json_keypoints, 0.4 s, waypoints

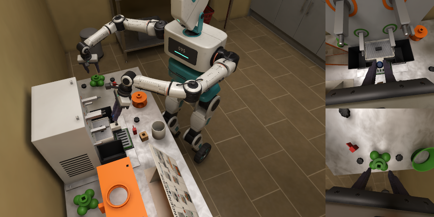R 392 -613 138, -20 -22 -95, 75 -67 0, 64. L 606 -72 253, 38 -18 -91, -43 -90 0, 24. Base. Camera 987 642 1190, -48 -45 -75, -68 73 0
{"right": {"points": [416.0, -585.9, 252.8, 360.9, -584.7, 138.3, 423.5, -640.6, 138.3]}, "left": {"points": [560.8, -50.0, 362.3, 596.7, -91.8, 253.5, 615.6, -51.8, 253.3]}, "base": [0.0, 0.0, 0.000]}

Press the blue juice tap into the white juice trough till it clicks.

{"right": {"points": [416.2, -585.8, 252.9, 361.1, -584.6, 138.4, 423.7, -640.5, 138.4]}, "left": {"points": [560.4, -49.9, 352.0, 601.6, -80.6, 243.1, 610.1, -62.5, 243.0]}, "base": [0.0, -0.1, 0.000]}
